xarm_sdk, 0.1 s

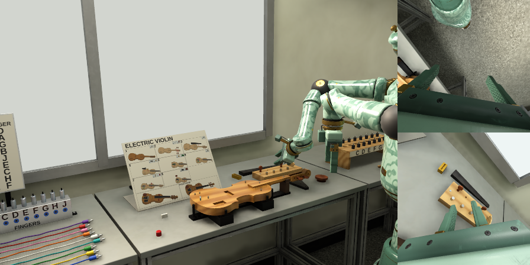R 550 -284 122, 51 -63 -58, -13 -73 67, 34. L 380 220 269, 0 0 -100, 0 100 0, 110. Base. Camera 576 1511 684, 19 -95 -23, -98 -19 -3
right.set_servo_cartesian([549.9, -283.8, 122.1, 130.9, -27.3, 17.4])
right.set_gripper_position(266)
left.set_servo_cartesian([380.0, 220.3, 269.1, -180.0, 0.0, -180.0])
left.set_gripper_position(850)
base.move(0.0, 0.0, 0.0)

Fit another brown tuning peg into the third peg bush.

right.set_servo_cartesian([568.6, -298.1, 120.0, 137.1, -39.9, 4.7])
left.set_servo_cartesian([380.2, 220.4, 269.4, -180.0, 0.0, -180.0])
base.move(0.0, 0.1, 0.0)
